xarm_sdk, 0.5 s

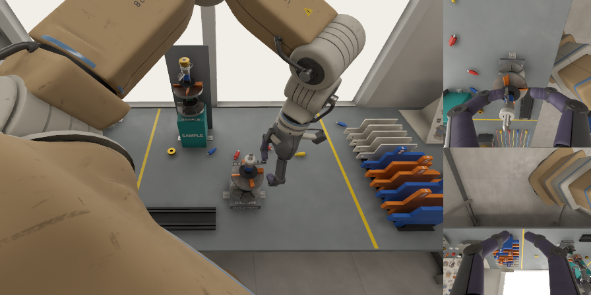R 352 -300 312, 18 18 -97, -71 70 0, 24, tips 0 -21 146, 0 20 147. L 350 206 169, -14 10 -99, -61 -79 0, 39, tips 0 28 130, 0 -27 130. Base. Head 48 50. Camera 69 55 609, 43 48 -77, 74 -67 0
right.set_servo_cartesian([352.2, -299.8, 311.8, -179.9, 14.8, -134.6])
right.set_gripper_position(164)
right.move_thumb(0.0, -20.8, 145.8)
right.move_index(0.0, 20.1, 146.7)
left.set_servo_cartesian([349.7, 205.7, 169.2, 179.9, 9.8, -37.4])
left.set_gripper_position(263)
left.move_thumb(0.0, 28.4, 129.7)
left.move_index(0.0, -27.2, 130.5)
base.move(0.0, 0.0, 0.0)
head.move(48.0, 50.0)

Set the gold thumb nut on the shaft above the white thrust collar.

right.set_servo_cartesian([352.0, -299.3, 311.9, -179.9, 14.7, -134.6])
right.move_thumb(0.0, -21.5, 145.8)
right.move_index(0.0, 20.2, 146.6)
left.set_servo_cartesian([351.4, 207.4, 181.4, 179.9, 9.7, -37.4])
left.move_thumb(0.0, 28.3, 129.7)
left.move_index(0.0, -28.0, 130.5)
base.move(-0.3, -0.1, 0.0)
